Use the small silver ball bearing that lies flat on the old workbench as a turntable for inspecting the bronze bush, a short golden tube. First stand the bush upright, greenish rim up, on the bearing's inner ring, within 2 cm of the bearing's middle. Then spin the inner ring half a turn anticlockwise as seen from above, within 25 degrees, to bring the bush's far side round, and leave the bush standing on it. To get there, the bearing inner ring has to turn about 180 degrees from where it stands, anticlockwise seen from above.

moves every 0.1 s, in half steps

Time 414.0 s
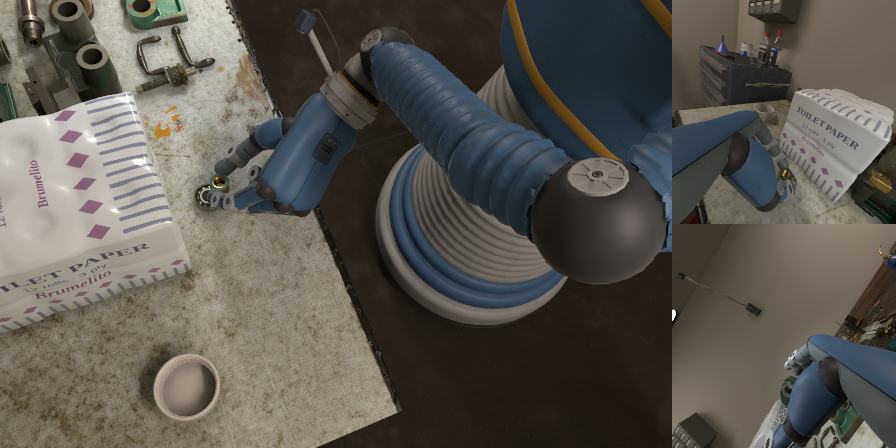C568 R477668461488485402403479515154t526483696i537667699m507668700r478668694e527590548 L477711345429570507509500600010t526451697i530402700m511428601r481431590e570611294

hold
hold
L494502500
L486506502t504477493i503524492
L480512502
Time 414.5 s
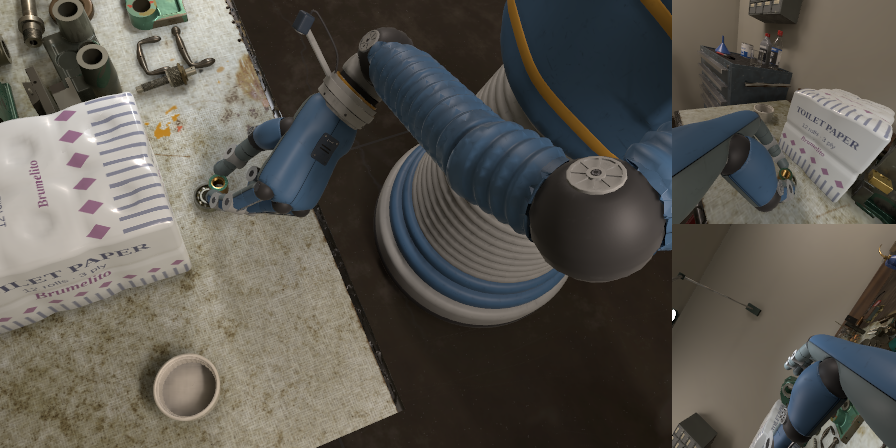C568 R477668461488485402403479515154t526483696i537667699m507668700r478668694e527590548 L476711345429570507509500600010t527451697i530402699m511428601r481431590e570611295

L482516502
L488514500
L496512500
L500506498
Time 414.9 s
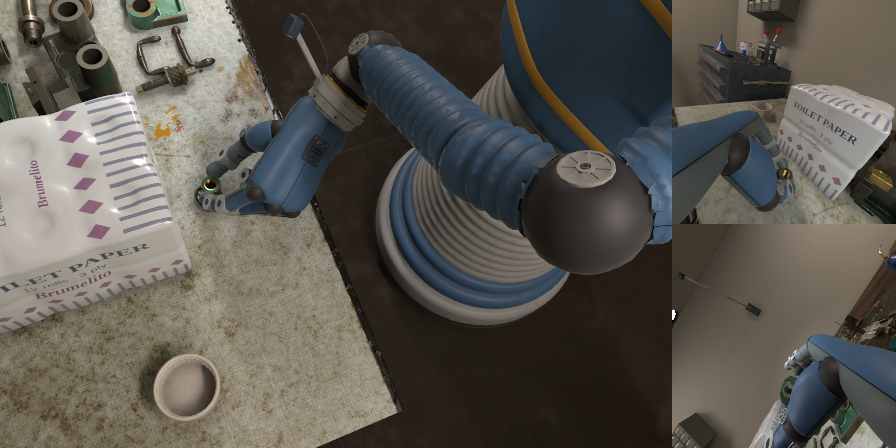C568 R477668461488485402403479515154t526483696i537667699m507668700r478668694e527590548 L474714346429571506509500600010t527451697i529402699m511428601r481431590e569613297

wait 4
Lt503482496i503518495
Lt501494499i501506499
Lt500501500i500499500
Lt500502500i500498500
